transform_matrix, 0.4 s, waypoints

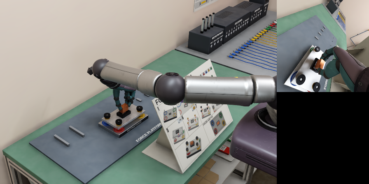R 661 72 98, -13 6 -99, -4 -100 -6, 30, tips 15 24 124, 23 70 125, 7 70 125, -10 42 56, -22 42 51. Base. Camera -165 1018 951, 53 -66 -53, -78 -62 1
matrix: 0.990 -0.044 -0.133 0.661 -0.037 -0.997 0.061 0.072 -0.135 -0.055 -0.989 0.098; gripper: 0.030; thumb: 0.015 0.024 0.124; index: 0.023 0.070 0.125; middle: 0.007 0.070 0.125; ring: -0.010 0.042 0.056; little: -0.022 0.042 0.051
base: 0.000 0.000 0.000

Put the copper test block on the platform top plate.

matrix: 0.990 -0.045 -0.133 0.661 -0.037 -0.997 0.061 0.072 -0.135 -0.056 -0.989 0.088; gripper: 0.016; thumb: 0.018 0.051 0.115; index: 0.022 0.056 0.121; middle: 0.006 0.057 0.120
